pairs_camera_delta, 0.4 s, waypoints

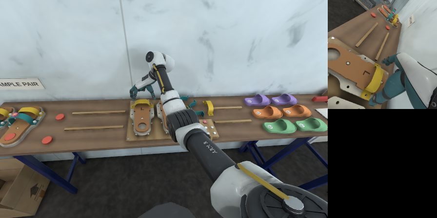R -110 -61 747, -5 69 72, -100 1 -9, 96, tips 15 -11 123, 23 103 125, 7 105 125, -10 40 66, -21 40 59. Base. Head -30 40. Camera 583, 5 -71 -71

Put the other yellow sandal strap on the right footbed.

position x=+105 y=-6 z=+10 rotation rx=-1.4 ry=+17.4 rz=+17.5 thumb thumb_x=+0 thumb_y=+0 thumb_z=+0 index index_x=+0 index_y=+2 index_z=-1 middle middle_x=+0 middle_y=+0 middle_z=+0 ring ring_x=+0 ring_y=+0 ring_z=+0 little little_x=+0 little_y=+0 little_z=+0 | base forward=+0 left=+0 turn_left=+0.0 | head pan=+0.2 tilt=+0.1
